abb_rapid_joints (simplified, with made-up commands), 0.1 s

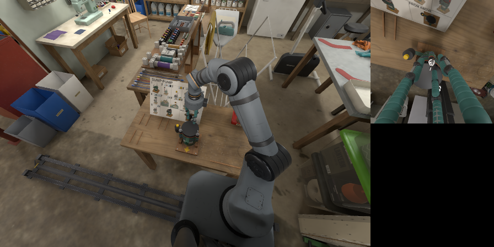R joints 14 -62 44 91 -14 52 154, 493 263 216, 0 -1 -100, 86 -50 0, 44. Torso joints 914. Base. Head 15 57. Camera 7 186 915, 52 14 -84, 25 -97 0
MoveAbsJ [14.3,-61.6,44.2,91.4,-14.0,52.0,153.9], v10, fine, tool0;
g_MoveTo 44.3;
Set_torso [914.2];
Set_base [0.0,0.0,0.0];
Set_head [14.5,57.3];

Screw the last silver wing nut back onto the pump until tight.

MoveAbsJ [14.1,-61.3,43.1,91.4,-14.3,53.4,153.5], v50, fine, tool0;
Set_base [0.0,0.2,0.0];
